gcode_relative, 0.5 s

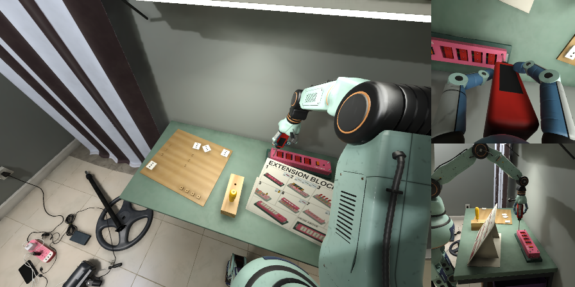R 596 51 198, 3 0 -100, 37 93 1, 41, tips 0 -25 145, 33 9 145, -17 21 144. Base. Camera 40 231 803, 58 17 -80, 29 -96 0

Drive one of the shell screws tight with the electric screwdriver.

G91 G1 X0.4 Y0.2 Z3.3 A-0.2 B-0.1 C6.1 S25.8
M100 (thumb) 1.0 -0.8 0.6
M100 (index) -2.4 4.5 -1.0
M100 (middle) -1.6 -3.4 0.3
